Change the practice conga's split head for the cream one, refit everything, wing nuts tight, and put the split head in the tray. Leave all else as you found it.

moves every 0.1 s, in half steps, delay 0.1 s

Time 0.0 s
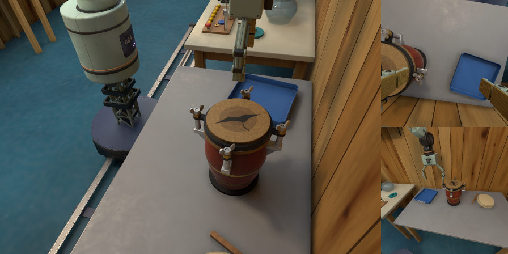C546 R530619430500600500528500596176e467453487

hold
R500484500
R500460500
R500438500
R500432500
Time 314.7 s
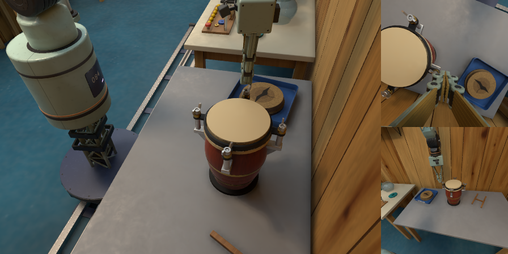C546 R533623416499600499508501600000e462450445

R529500475
R520502468
R511502465
R500500462
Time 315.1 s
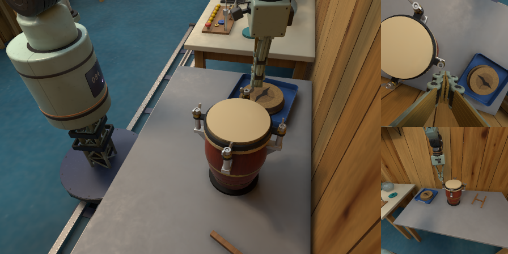C546 R538624411499600500507500600000e464453442

R489498464
R479500471
R472502478
R464500485
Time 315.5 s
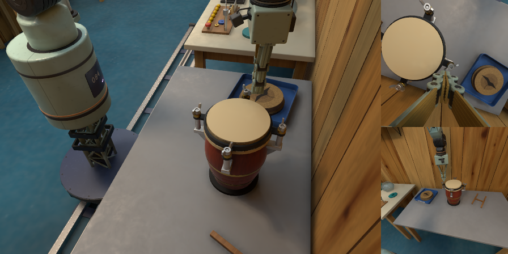C546 R536624404500600500507500600000e462453438

R462500493
R473498498
R488500500
hold
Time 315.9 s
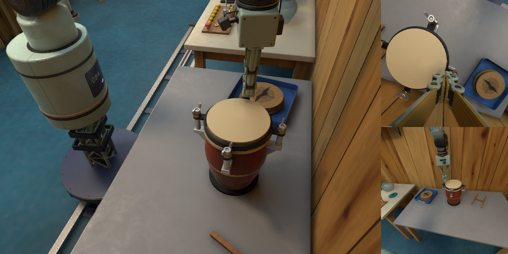C546 R530623402501600500507500600000e459451437

hold
R486500504
R470500509
R463500516
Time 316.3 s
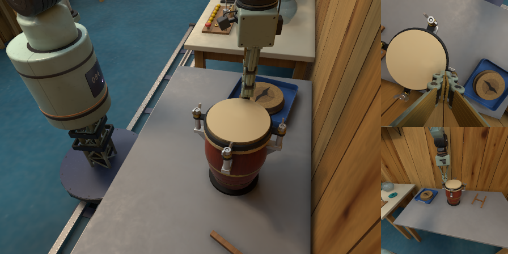C546 R528624403500600500507500600000e458450438

R470500524
R482500531
R489500535
R499500536
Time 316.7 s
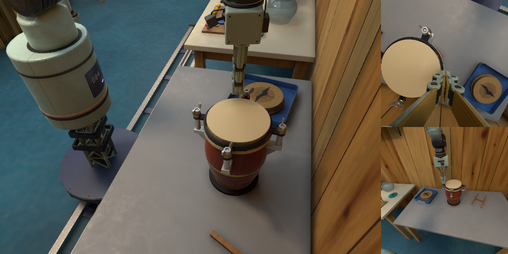C546 R522624408500600499508501600000e456447441

R510500534
R521500529
R529500524
R538500516
